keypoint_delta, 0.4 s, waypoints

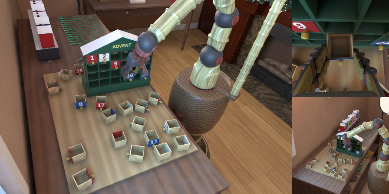R -16 628 903, -23 88 42, 88 0 47, 49. Camera 778, 7 65 76, 99 -11 0

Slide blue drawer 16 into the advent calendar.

R488494512514507500507506488
